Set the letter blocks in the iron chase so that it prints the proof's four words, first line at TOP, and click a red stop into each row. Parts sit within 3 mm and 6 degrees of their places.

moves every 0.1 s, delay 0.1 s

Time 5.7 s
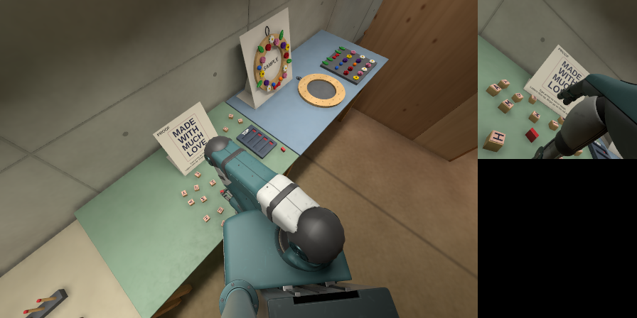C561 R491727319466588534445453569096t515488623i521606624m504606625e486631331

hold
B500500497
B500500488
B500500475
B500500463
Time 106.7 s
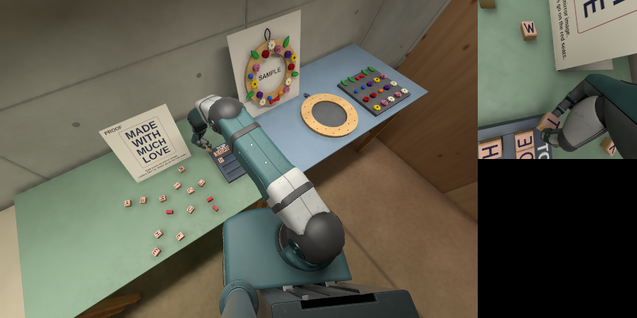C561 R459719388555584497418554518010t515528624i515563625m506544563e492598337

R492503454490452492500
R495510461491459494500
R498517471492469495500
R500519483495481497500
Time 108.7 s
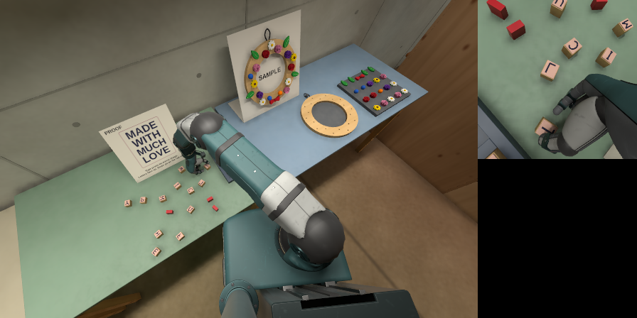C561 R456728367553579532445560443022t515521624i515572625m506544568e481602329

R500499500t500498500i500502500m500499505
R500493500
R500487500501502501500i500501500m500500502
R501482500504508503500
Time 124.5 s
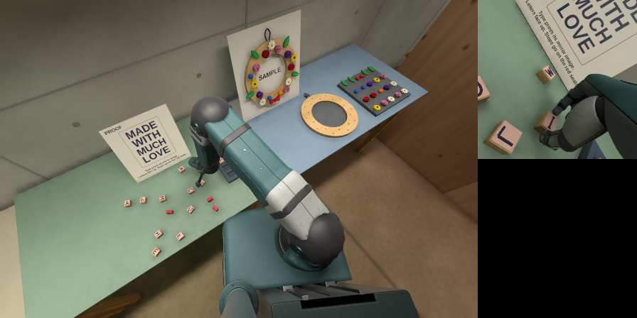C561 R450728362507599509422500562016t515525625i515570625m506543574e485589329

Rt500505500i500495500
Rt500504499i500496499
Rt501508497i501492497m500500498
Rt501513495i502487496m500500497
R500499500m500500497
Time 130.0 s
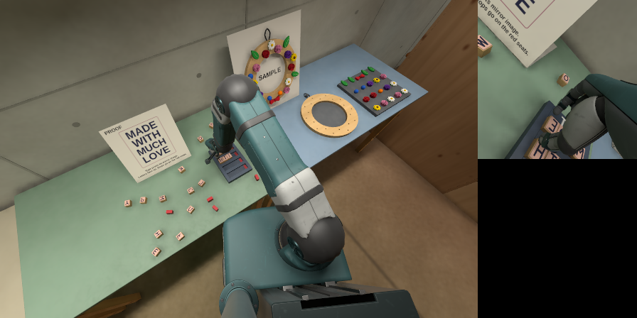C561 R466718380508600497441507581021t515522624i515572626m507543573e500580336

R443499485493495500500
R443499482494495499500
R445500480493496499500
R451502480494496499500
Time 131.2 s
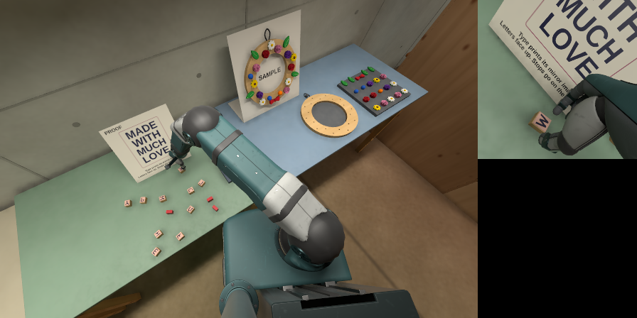C561 R427722366512597481434523571021t515522624i515572626m507544574e480592325

R498508499500499500500
R497515497t500505500i500494500
R497516497
R498512498i500494500
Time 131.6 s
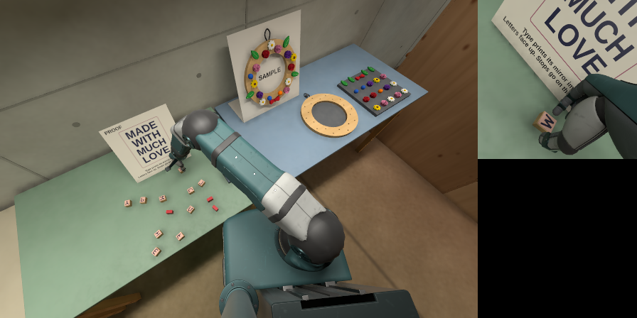C561 R426726366513597481433523571018t515524624i515569626m507544574e479595325

R499507499t500504500i500494500
R500504499i500494500
Rt500499500i500498499
Rt500504499i501495498m500500499
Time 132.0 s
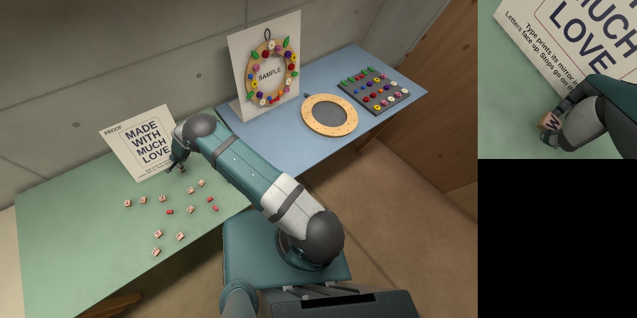C561 R426729365512597481433523571012t515527624i515564626m507544574e478599325

Rt501510498i502491497m500500497
Rt501514497i502488497
R500498500m500500497
R500493500t501513497i502488497m500500497
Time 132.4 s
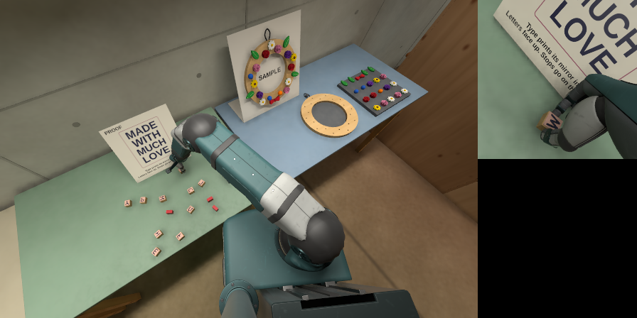C561 R426729365512597481433523571010t515528624i516563625m507544572e478599325

R501488501500501500500i502487496m500500497
R506484502497507501500m500500497
R512483503494515502500i501487496m500500497
R521490503490527503500
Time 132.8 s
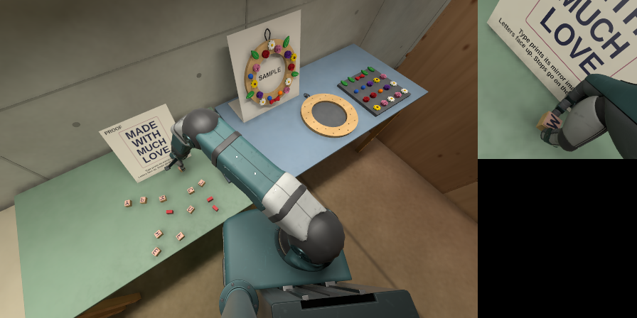C561 R428724365510597477438524575010t515528624i516562626m507544568e479594325

R530497504486538503500m500500497
R534500504484544503500
R536501503485546503500m500500497
R536501501486546502500
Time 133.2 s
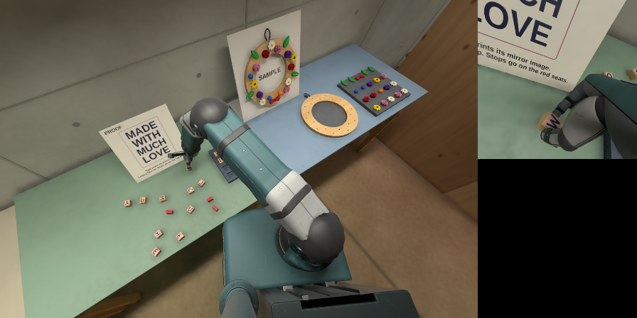C561 R439722366486590459486540591010t515528624i515562625m507544565e484589328

R535502499487545501500
R529505499489538501500
R522508499492529500500
R513511499496517500500
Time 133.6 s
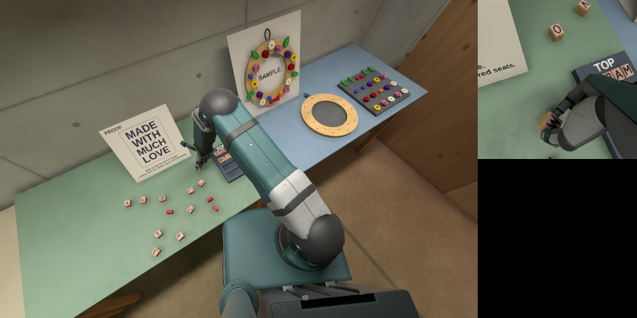C561 R451723366458582461538555575010t515528624i515562625m507544563e490586332

R506511500498507500500
R502509501
R501507500
hold
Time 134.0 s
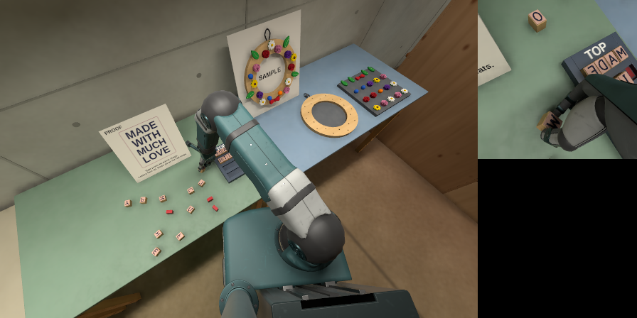C561 R454728365454581463546557568010t515528624i515562625m507544563e490589333

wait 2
R500499500t501506498i501494498
R499498499t500501500i500499500
R498498498t500498500i500502500
R499498498500499500500t500496500i500504500
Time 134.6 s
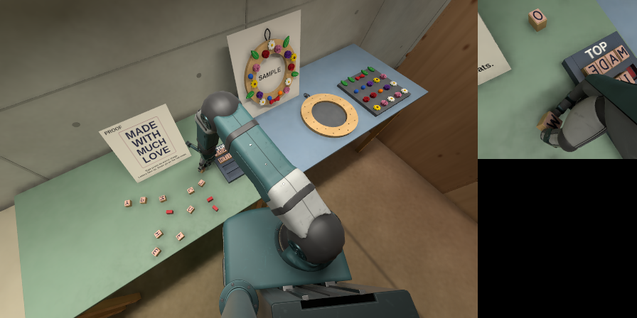C561 R453728365454581463545557569011t515528624i515563625m507544563e490589333

Rt500492500i500509500m500500502
Ri500509500m500499505
Rt500497500i500505500m500500506
Rm499500506
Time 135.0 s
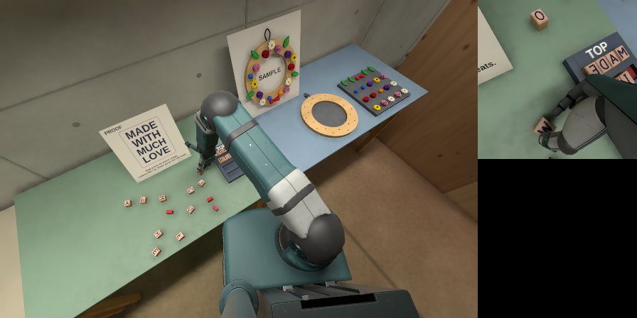C561 R453727365454581463545557569020t515522624i515570626m507544564e490589333

R500499500t500499500i500502500m499500506
R500494500
R500489500501497500500i500501500
R499488499504489501500m500500501
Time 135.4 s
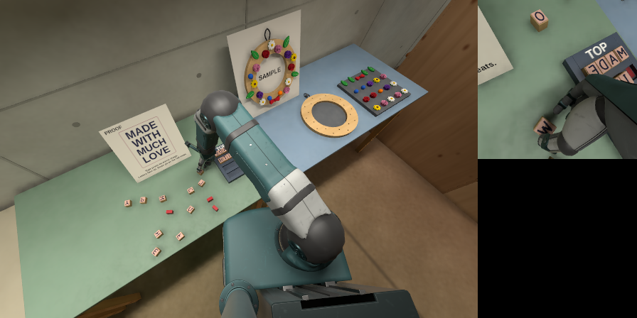C561 R453726365454581463545557569024t515520624i515574626m506543573e490588333

R498489499508480501500
R496493499512469501500
R495497498516461500500
R495499497518458498500
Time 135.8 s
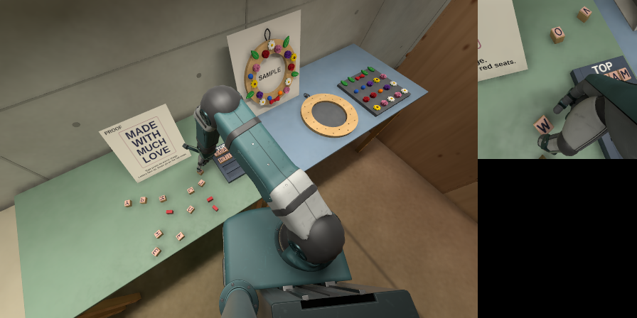C561 R453722365465585461521548585025t515519624i515575626m506543574e491584332

R495499496520457497500
R495499495522457496500
R495500494523459494500
R495501494523461493500
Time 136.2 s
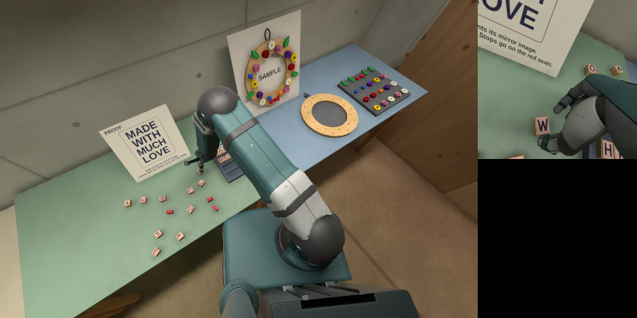C561 R452722364491596474464521591025t515519624i515575626m506543574e489583330

R496503494522465493500
R497503495517474495500
R498502497511484497500
R499502498506492498500
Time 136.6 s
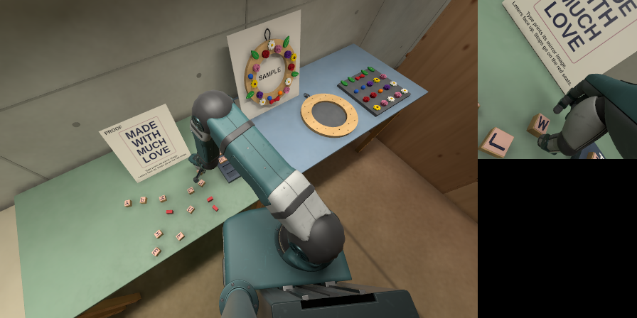C561 R451723363507600505424502566025t515519624i515575626m506543574e486584328

hold
hold
hold
R500505499500499500500
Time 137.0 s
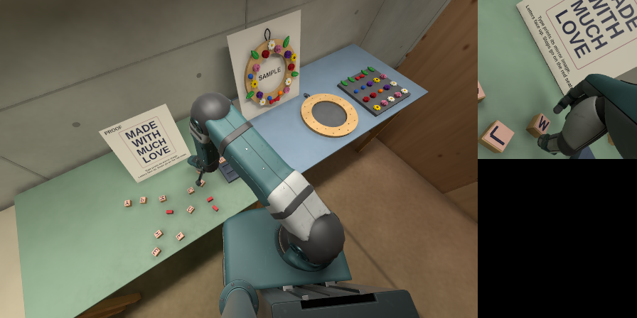C561 R450724363508599511420500560025t515519624i515575626m506543574e486585328

R500510498501498499500t500505500i500494500
R500511498
R499508498t500505500i500494500
R499505499t500504500i500494500
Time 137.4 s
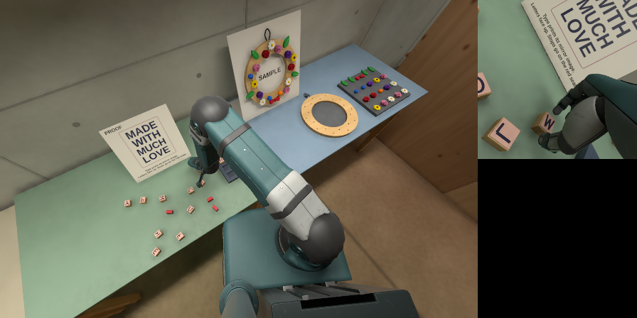C561 R450727362509599512419500558019t515523624i515571626m506543574e485588328

Rt500504500i500494500
Rt500504500i500494500
Rt500501500i500496499
Rt500506498i501492497m500500499
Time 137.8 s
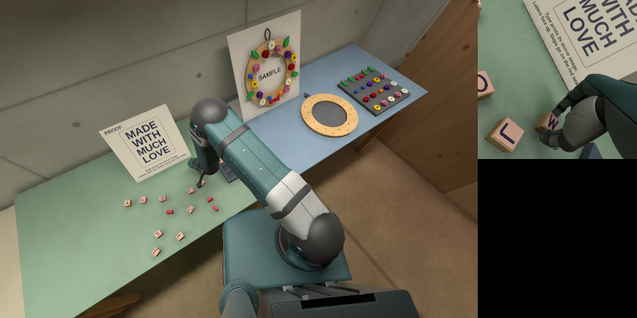C561 R450728362508599512419500558014t515526625i515566626m506543574e484589328

Rt501512497i502488496m500500497
R501499500t501514496i502488496
R501493500m500500497
R502484502t501514497i501488497m500500497
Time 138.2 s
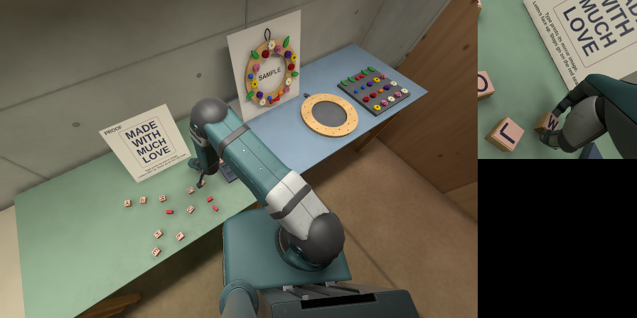C561 R450728362508599512419500558013t515526624i516564625m506543571e484589328

R509472508501503501500t501513497m500500497
R520466515501506501500m500500497
R534474524502509501500
R545486530503512502500i502487496m500500497
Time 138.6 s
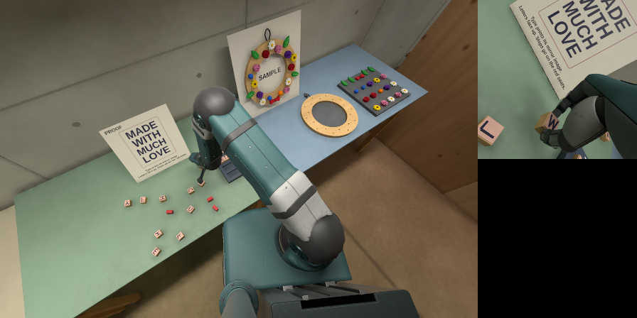C561 R454717365508599513421498562012t515527624i515565626m506543568e489580328

R552494532503513502500
R555499531504513502500m500500497
R555503527504513502500
R552506523504512501500
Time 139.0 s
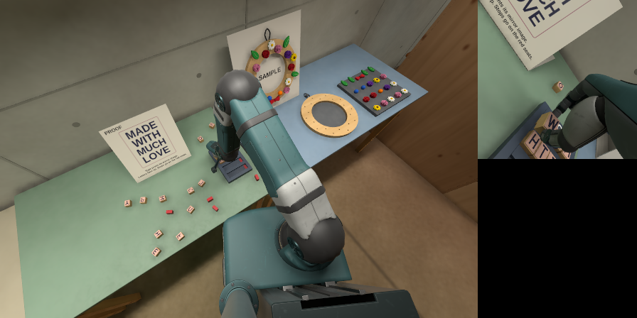C561 R475713378507598516434493575012t515527624i515564625m506543565e502577336

R541509516503509501500m500501499
R528510510502506500500
R515506505501503500500
R506502502
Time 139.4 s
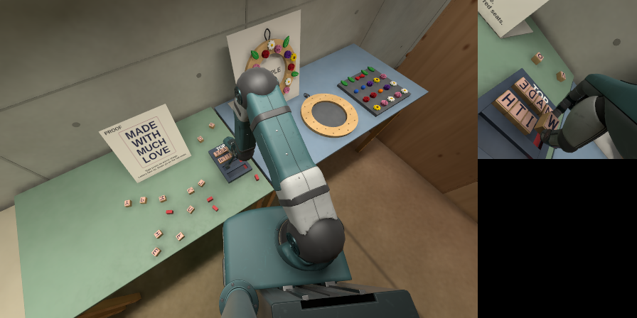C561 R492717385508598519446488583012t515527624i515564625m506544563e511581342

hold
hold
R501506502500500499500
R501511503499500499500
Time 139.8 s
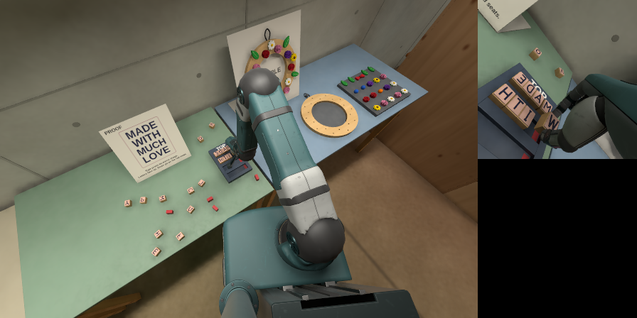C561 R493717386508598519447488584013t515527624i515564625m506544563e512581343

R500511502
R500509500
R499506500
R500504499
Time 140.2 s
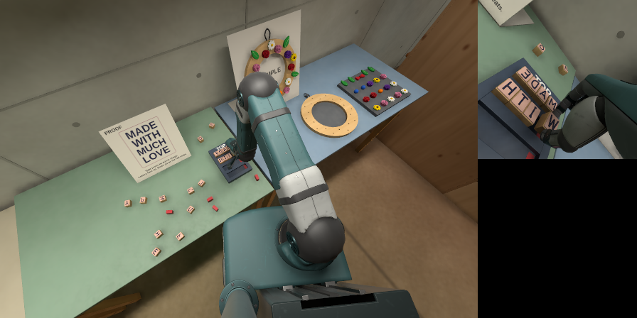C561 R493722387509598518446489584013t515527624i515564625m506544563e512585344

hold
R501501498499500500500
R500502499496500499500
R498503501493500498500
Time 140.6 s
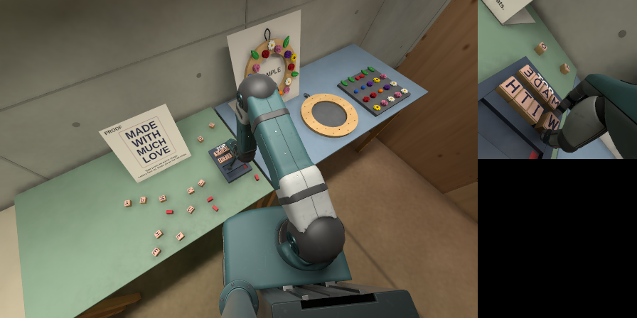C561 R493723386509598518447490584013t515527624i515564625m506544563e511586344

R498505502492500497500
R497505501493500498500
R497504500496500499500
R497502499
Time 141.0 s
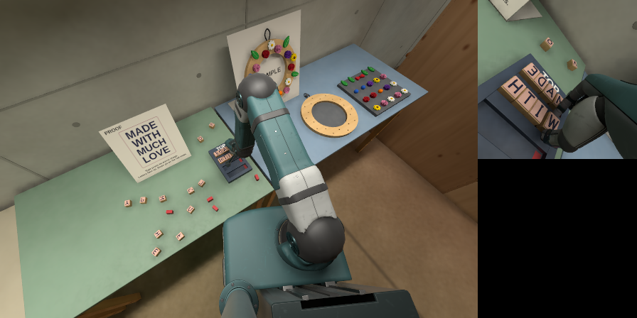C561 R493725387512599508446500584012t515527624i515565625m506544563e511586344

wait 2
R500501500
hold
Rt501509498i502490498
R500500499t500503499i500497499
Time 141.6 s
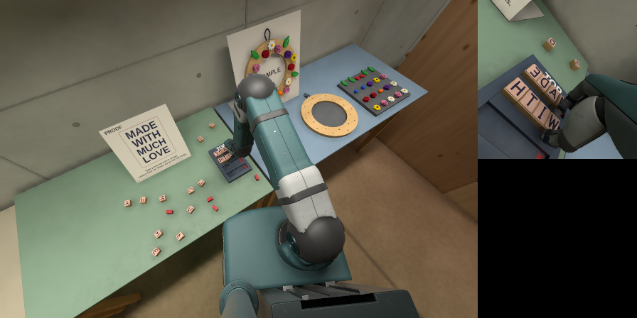C561 R492725386512599507446501584013t515527624i515565626m506544563e511586344

Rt500499500i500501500
Rt500497500i500503500
Rt500496500i500504500
hold
Rt500499500i500503500m500500501
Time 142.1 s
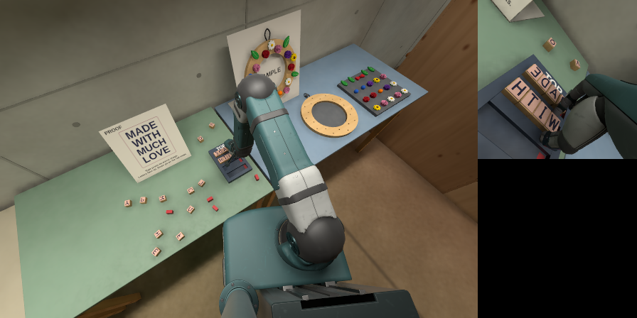C561 R492725386512599507446501584018t515523624i515568625m506544563e510586344

R500498500i500503500
R500493500i500503500
R499488500t500499500i500504500m500499502
R492484496499500501500i500502500m500499505
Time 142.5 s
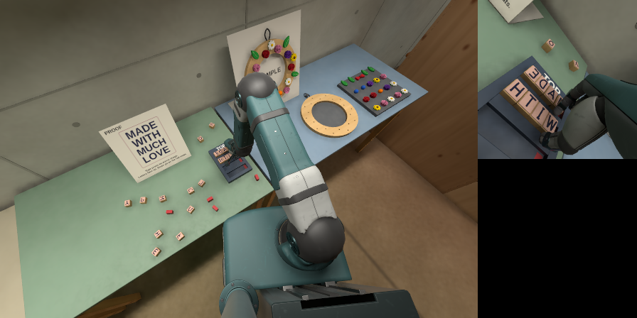C561 R492723386512599507446501584020t515523624i515571625m506544564e511585344

R482484492498500502500m500500506
R468490485497499504500m500500506
R457497479496498505500m500500505
R452500473495498505500
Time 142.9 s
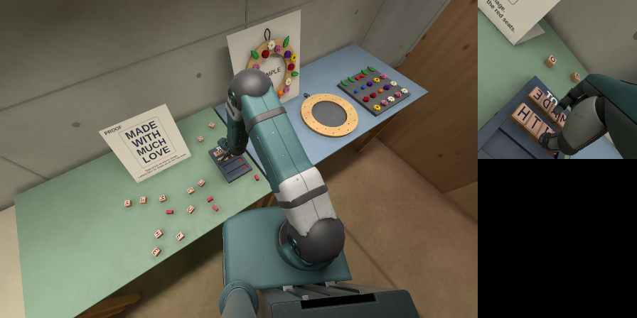C561 R481718381508600503445501584021t515522624i515573625m506543571e507579340

R451500469495498506500m500500502
R451499466495498506500m500500502
R452500464494498506500
R454500462494498505500
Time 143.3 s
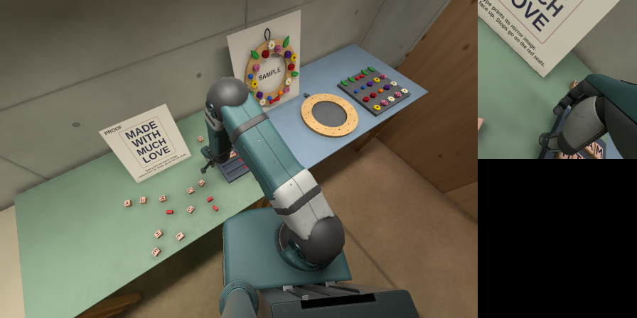C561 R461718368500600496443503582021t515522624i515573625m506543574e495579333

R457500459494498505500
R459500457494499505500
R461500455493499504500
R463500453493498503500
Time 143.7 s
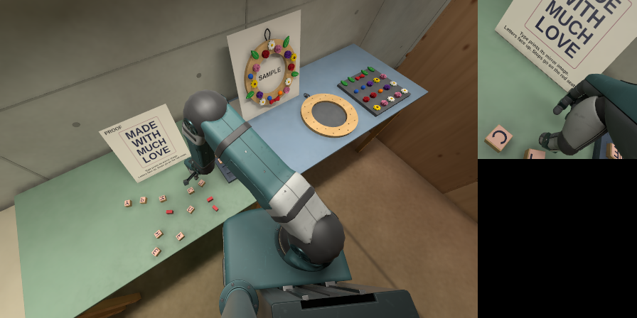C561 R443718350493599487440507580021t515522624i515573625m506543574e484579323

R465500451493498503500
R468500449493498503500
R471500447493498503500
R474500446493498503500
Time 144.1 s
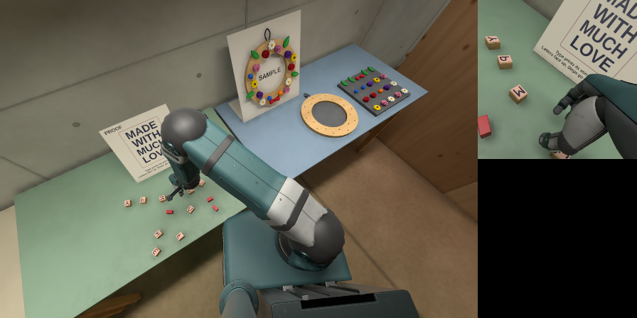C561 R428718329490597476438512577021t515522624i515573625m506543574e474579311

R476500446493499502500
R479500444493498502500
R482501444493498501500
R486503449494499501500
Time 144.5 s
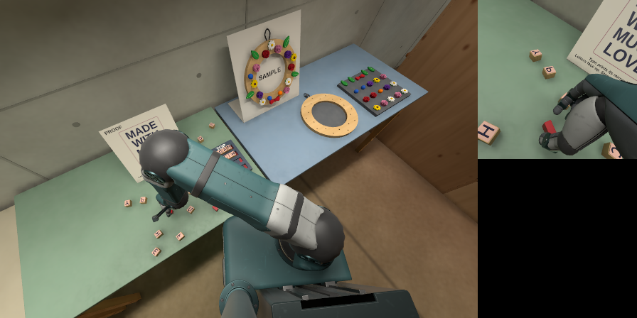C561 R419718305488594467435518574021t515522624i515573625m506543574e467580298

R489505458495499501500
R494508472497499500500
R497510485
R499507494
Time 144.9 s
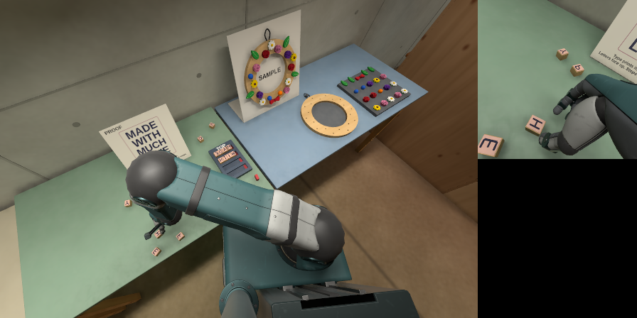C561 R415721291488591461434522572021t515522624i515573625m506543574e463582288

hold
R500500499500500500500
hold
R499501500
R497508497
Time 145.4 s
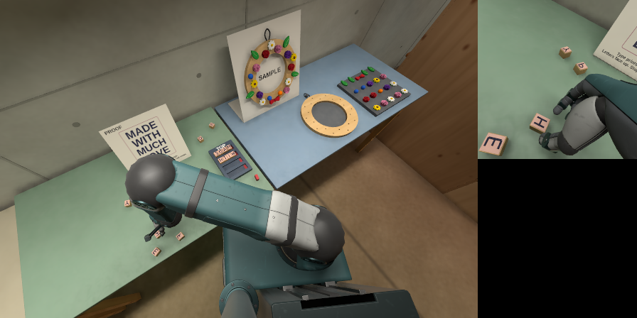C561 R415722289488591460434523572021t515522624i515573625m506543574e462584287

R494515494500499501500t500504500i500495500
R493515494500498501500
R495512495t500504500i500495500
R497507497t500504500i500495500
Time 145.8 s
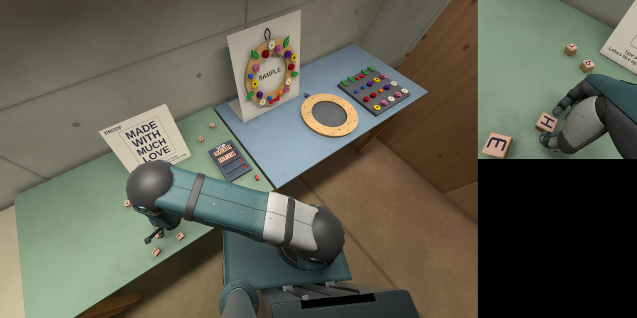C561 R413727287488591460433522571017t515524624i515570625m506543574e461589286

R499503499i500495500
Rt500503500i500495500
Rt500499500i500498500
Rt501505499i501494498m500500499
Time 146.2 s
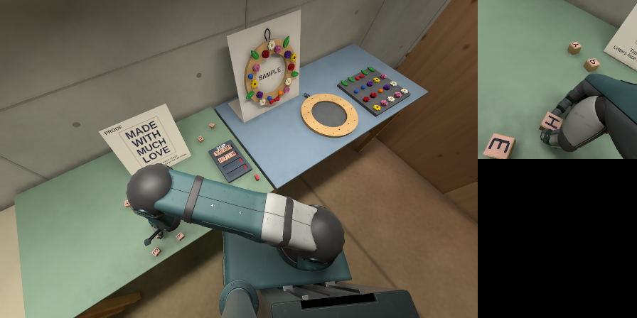C561 R412729286488591460433522570012t515527624i515565626m506543574e460591285

Rt501510498i501490497m500500497
R500499500t502514496i502488496
R500493501t501513497m500500497
R501485503499502500500t501513497i502488497m500500497
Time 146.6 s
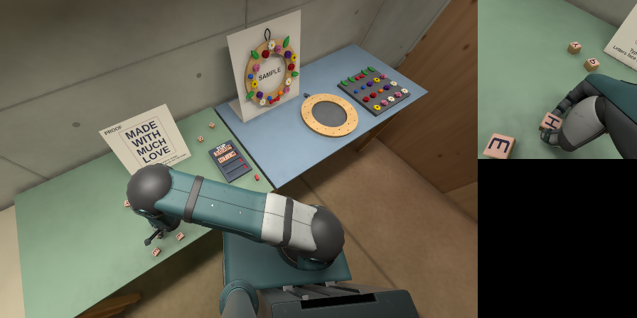C561 R412729286488591460433522570010t515528624i515563625m506543572e460591285

R501478514497509499500m500500497
R502476527493517499500m500500497
R504484543490526499500i502487496m500500497
R508494555487534499500
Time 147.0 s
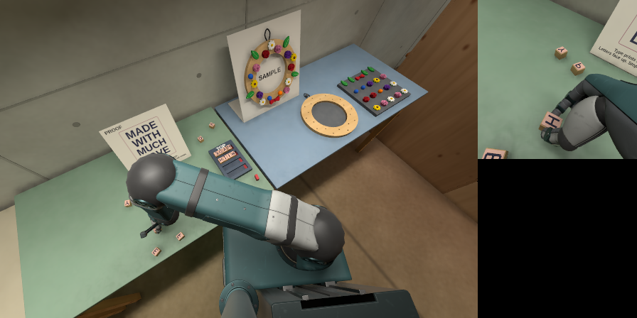C561 R412721292483589457443527577009t515529624i516564626m506543569e463583289

R512500561486538499500m500500497
R515501562486538499500
R519501562487539500500
R521502560488538500500i501487496m500501498
